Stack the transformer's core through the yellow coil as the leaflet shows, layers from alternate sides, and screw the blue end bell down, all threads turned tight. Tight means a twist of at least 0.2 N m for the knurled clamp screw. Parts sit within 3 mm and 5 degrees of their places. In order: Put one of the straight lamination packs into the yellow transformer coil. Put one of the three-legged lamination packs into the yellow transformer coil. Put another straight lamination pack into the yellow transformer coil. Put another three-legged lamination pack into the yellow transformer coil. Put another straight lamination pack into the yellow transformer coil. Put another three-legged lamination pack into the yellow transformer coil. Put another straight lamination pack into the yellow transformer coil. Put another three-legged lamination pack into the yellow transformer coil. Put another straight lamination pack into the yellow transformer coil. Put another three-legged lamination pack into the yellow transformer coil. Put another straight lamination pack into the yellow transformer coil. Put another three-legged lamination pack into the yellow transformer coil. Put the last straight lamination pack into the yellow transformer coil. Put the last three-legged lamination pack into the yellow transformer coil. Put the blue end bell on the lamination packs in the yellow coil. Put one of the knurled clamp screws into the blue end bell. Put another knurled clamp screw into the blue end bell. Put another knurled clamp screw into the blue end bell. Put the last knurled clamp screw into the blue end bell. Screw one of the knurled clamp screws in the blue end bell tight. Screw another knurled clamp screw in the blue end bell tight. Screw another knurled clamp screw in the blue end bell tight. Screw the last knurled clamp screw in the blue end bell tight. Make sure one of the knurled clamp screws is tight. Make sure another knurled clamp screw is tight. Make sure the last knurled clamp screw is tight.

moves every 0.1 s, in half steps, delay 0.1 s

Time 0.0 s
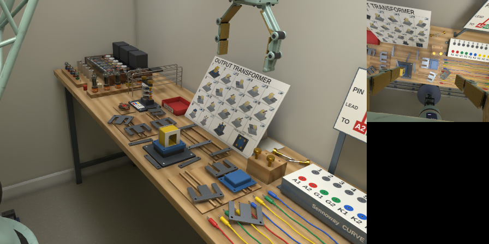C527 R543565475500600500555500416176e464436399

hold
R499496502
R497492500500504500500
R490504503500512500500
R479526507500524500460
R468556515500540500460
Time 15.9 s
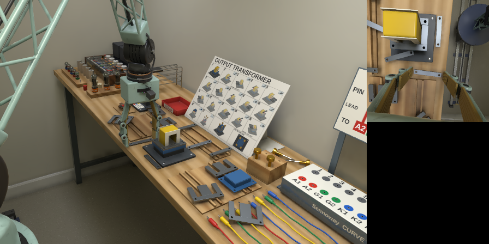C527 R464656521500600500412500452105e446471462

hold
R500498500
R500488500500500500494
R503476500
R511456496500498500500
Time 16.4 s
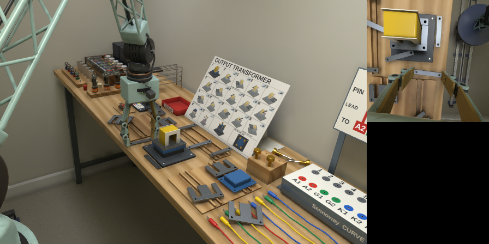C527 R464656521500600500412500452095e445470462

R525440491
R549434483499496502500
R571442477499492502500
R577462476499492502500
R569480478498494499500
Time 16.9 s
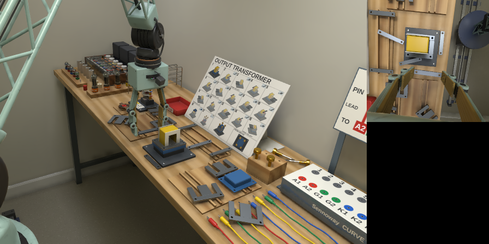C527 R474641518499600500414500448095e449462452

R548498484500496497500
R529506489
R512508494500498497500
hold
hold
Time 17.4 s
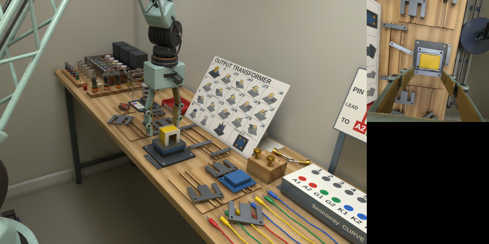C527 R485639514499600501416500446095e456461448

hold
R505508494498500499500
R510516487
R510520487
R507514491
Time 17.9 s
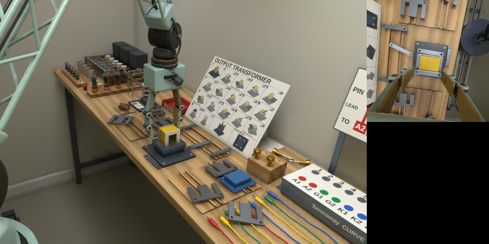C527 R486641513500600500416500445095e456462449

R504508495501502498500
hold
hold
hold
R500500500499500502510
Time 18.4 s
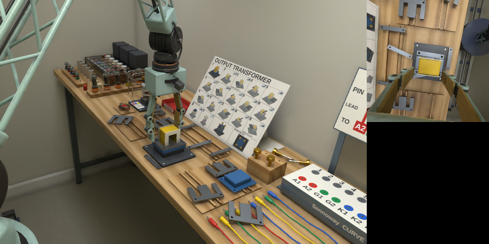C527 R487643511501600500416501446095e457463449

hold
R500500500500500500500
hold
R500498500
R500486500
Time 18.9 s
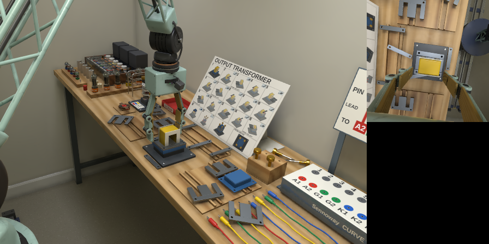C527 R487643511500600500416500446106e457463449

R502470497
R513448490
R529434479
R555432459
R580440443
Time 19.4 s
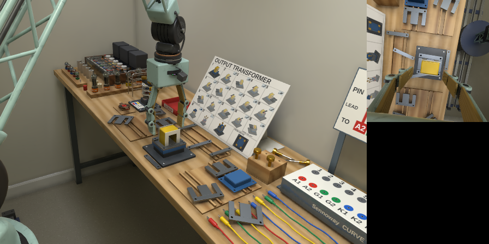C527 R490633509501600500416501446106e457457442

R598458430
R605478425
R606500423
R606518423
R601540427
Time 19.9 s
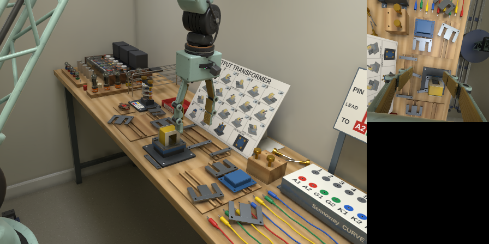C527 R515624491499600501416500446106e469451427

R592560435
R567574453
R541574471
R520558485
R508540493
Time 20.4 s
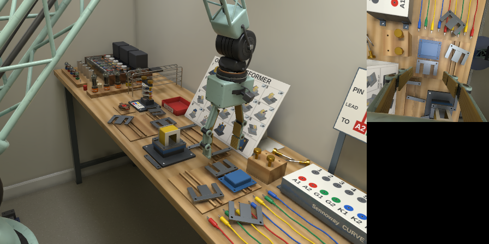C527 R536639477498600501416499446106e487460425

R501520498
hold
hold
hold
R502510501
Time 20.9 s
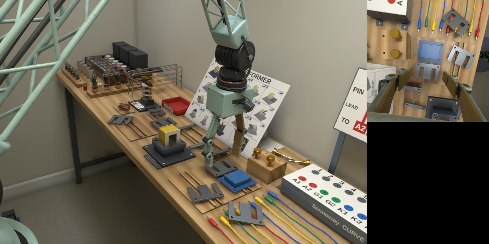C527 R537644476500600500416500446106e489463427

R502518501
R502530501
R500534500
R500530500
R500520500
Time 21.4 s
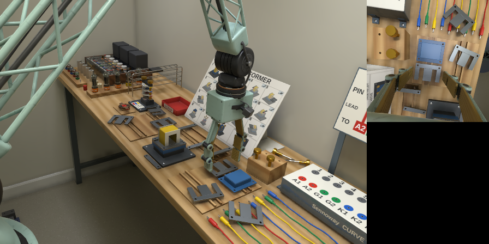C527 R537650476500600500416500446106e491466430

R498510499
R500506500
hold
R500500500500500500484
hold
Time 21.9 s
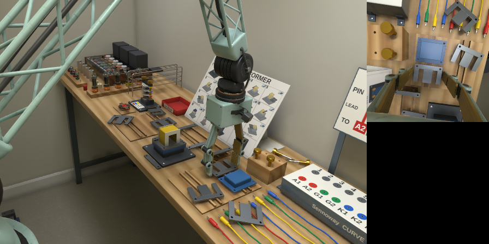C527 R537653476500600500416500446106e492468431

hold
hold
hold
hold
R500498500500500500493
R500488500500500500504
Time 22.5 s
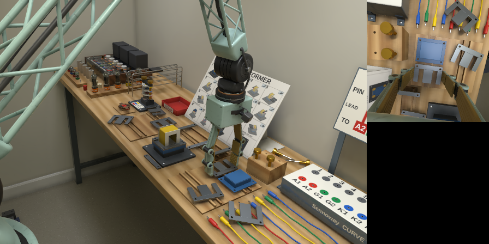C527 R537653476500600500416500446095e492468431

R497476500
R482462506
R463452514
R435454525
R410464534
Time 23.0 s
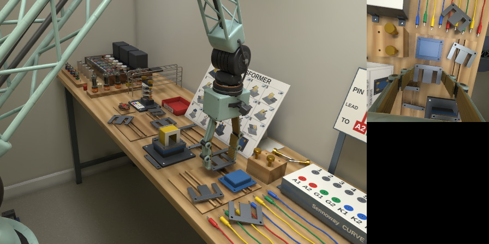C527 R534647477500600500416500446095e487463429

R398480539499498502500
R397488541
R410500536
R427504532
R451508523
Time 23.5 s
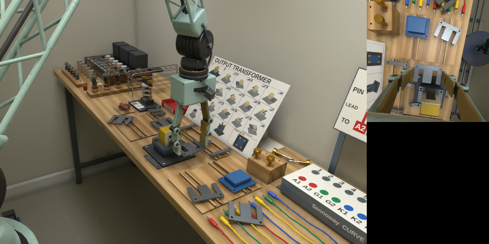C527 R508640487502600499416501445095e470457435

R470508515
R488508506
hold
hold
hold
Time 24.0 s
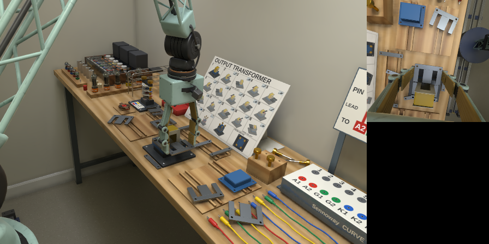C527 R500642490500600500416500445095e467457438

R499502504
R498504509
R497504510
R494502511
R489500514
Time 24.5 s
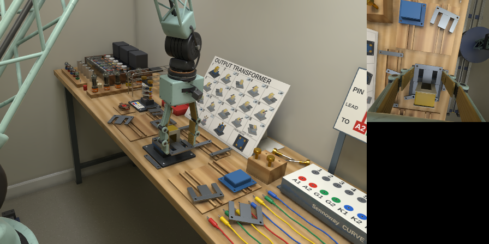C527 R500643492500600500416500445095e467458439

R485500519
R483498525
R482498529
R482498529502500501500
R482500529
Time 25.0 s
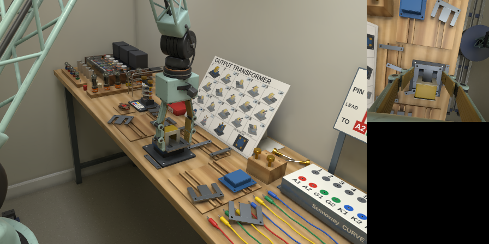C527 R497643496500600500416500445095e464459442

R486502522
R490502515
R495500509
R498498503
hold
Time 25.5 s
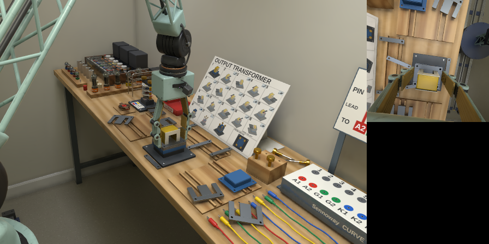C527 R493643503500600500416500445095e462461445

hold
R501498498
R501500498500500500510
hold
hold
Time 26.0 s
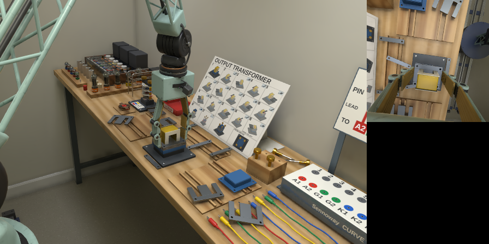C527 R493643502500600500416500445095e462461444

hold
R500498500
R500488500
R501474498
R506452499
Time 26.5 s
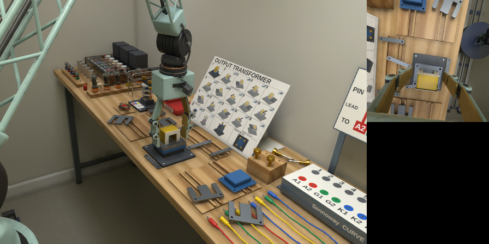C527 R493642502500600500416500445106e462460444

R516436500
R538430500
R564436499
R593452502
R612472499
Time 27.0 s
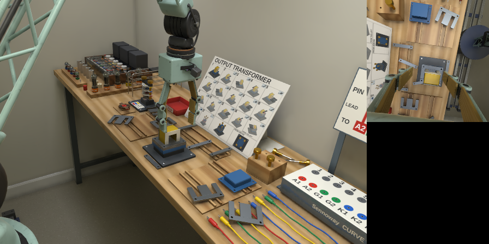C527 R501627502500600501416500445106e461453435

R624502501
R622524500
R607546500
R587566500
R557576502
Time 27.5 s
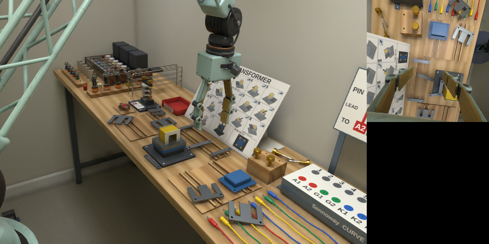C527 R531627502498600500416498445106e479462435

R530574501
R511556499
R504538498
R500520497
R500506500
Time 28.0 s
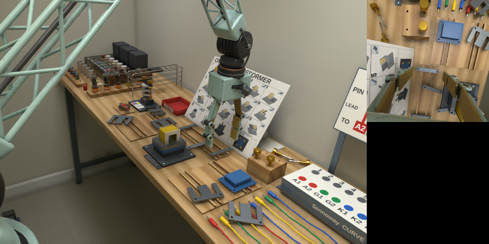C527 R539643503499600500416499445106e488473441

hold
hold
R500508500
R500518500498502499500
R502530501
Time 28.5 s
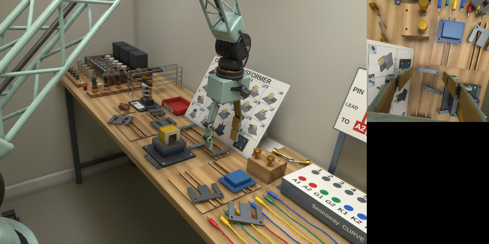C527 R539644502500600500416500445106e488473441

R502536501
R501530498
R500520500
R500508500
R500504500501500498484
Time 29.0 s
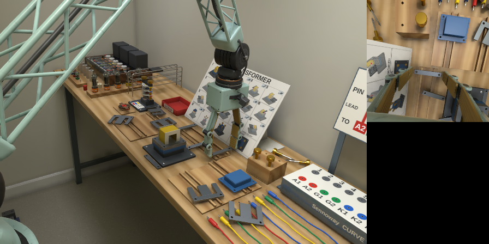C527 R539652503500600499416500446106e490477444

R500502500
hold
hold
hold
hold
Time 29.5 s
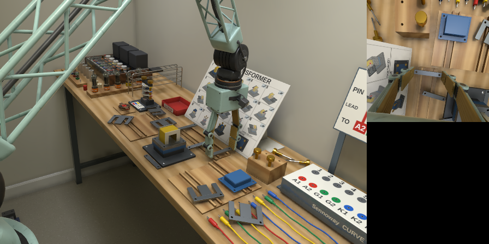C527 R539652503501600500416501446095e490477444

R500498500500500500494
R500488500
R496474499
R478456496
R456446491
R426446485
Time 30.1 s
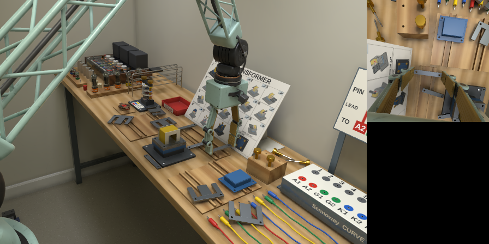C527 R537647502501600500416501446095e487474442

R400454482
R384468480498498503500
R382480479
R396492480
R416500485
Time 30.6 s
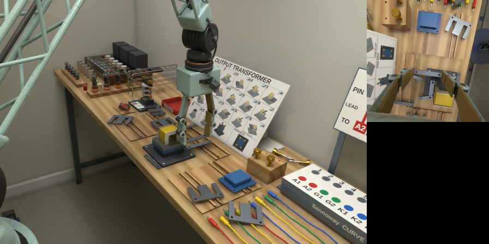C527 R515637498502600501416503445095e470458437

R441506491
R464510497
R484508500
hold
hold
